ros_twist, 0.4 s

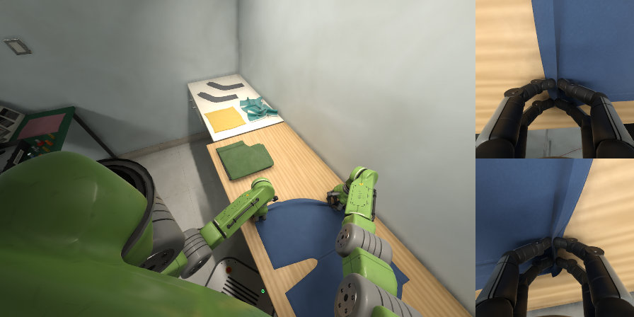R 618 -260 814, 0 0 -100, 82 57 0, 0, tips 18 -10 144, 18 5 142, -18 7 142, -18 -9 143. L 391 77 814, 0 0 -100, -73 -68 0, 0, tips 18 10 144, 18 -6 142, -18 -8 143, -18 8 143. Base. Camera 100 34 1604, 56 28 -78, 45 -89 0

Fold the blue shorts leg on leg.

right_twist: {linear: {x: -0.005, y: -0.003, z: -0.002}, angular: {x: 0.00, y: 0.00, z: 0.00}}
right_gripper: {position: 0.000}
right_thumb: {thumb_x: 0.000, thumb_y: 0.011, thumb_z: -0.006}
right_index: {index_x: 0.000, index_y: -0.011, index_z: -0.008}
right_middle: {middle_x: 0.000, middle_y: -0.013, middle_z: -0.007}
right_ring: {ring_x: 0.000, ring_y: 0.012, ring_z: -0.008}
left_twist: {linear: {x: -0.005, y: -0.003, z: 0.000}, angular: {x: 0.00, y: 0.00, z: 0.00}}
left_gripper: {position: 0.000}
left_thumb: {thumb_x: 0.000, thumb_y: -0.003, thumb_z: -0.002}
left_index: {index_x: 0.000, index_y: 0.004, index_z: -0.003}
left_middle: {middle_x: 0.000, middle_y: 0.004, middle_z: -0.002}
left_ring: {ring_x: 0.000, ring_y: -0.005, ring_z: -0.005}
cmd_vel: {linear: {x: 0.000, y: 0.000}, angular: {z: 0.000}}
